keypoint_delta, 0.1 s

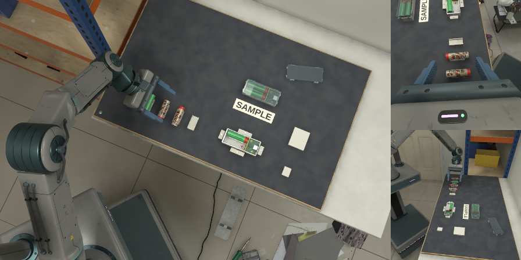R -91 1265 312, 64 71 -29, -39 -2 -92, 82. Camera 1347, 0 98 18, 100 0 0

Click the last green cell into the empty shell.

R469502513496504502496504502
